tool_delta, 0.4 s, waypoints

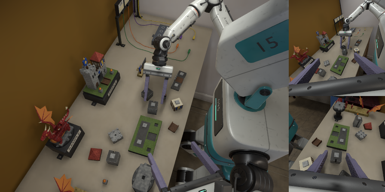R 42 790 484, -13 76 -64, -98 0 20, 68. L 84 576 170, -30 47 83, 95 11 29, 128. Base. Camera 1715, 0 84 54, 100 0 0

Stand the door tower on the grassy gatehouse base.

R479500548500500501500
